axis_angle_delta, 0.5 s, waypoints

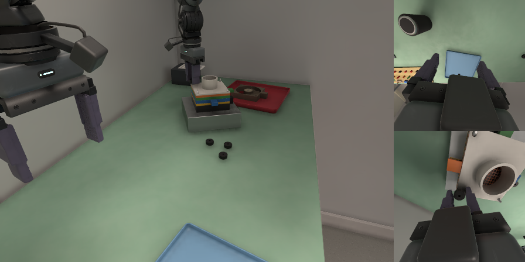R 461 -249 149, 0 0 -100, -91 42 0, 32. L 251 390 268, 0 0 -100, 0 -100 0, 94. Base. Camera -56 527 453, 47 -73 -50, -84 -54 -2

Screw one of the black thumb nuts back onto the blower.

right position: 0.0 0.0 0.1; rotation: 0.00 0.00 1.00 56.9
left position: 0.0 0.0 0.0
base: 0.0 0.0 0.0
